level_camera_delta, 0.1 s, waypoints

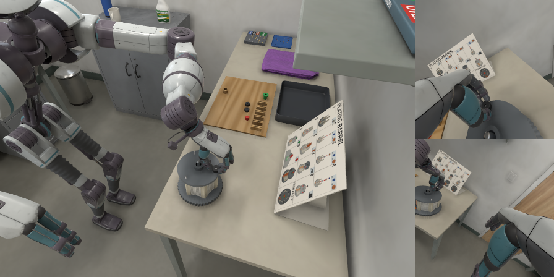R -361 504 193, 0 100 0, 96 0 -27, 119, tips 21 -14 152, 30 130 154, 6 130 155. L 16 690 503, 0 100 1, -99 0 16, 17, tips 23 -40 152, 34 -77 154, 9 -76 154. Base. Camera 844, -1 73 68, 100 2 0

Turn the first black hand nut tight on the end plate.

R500500500500500500500i500500500m500500500 L501500501500567501486t503468487i498515495m499516493 B501501500
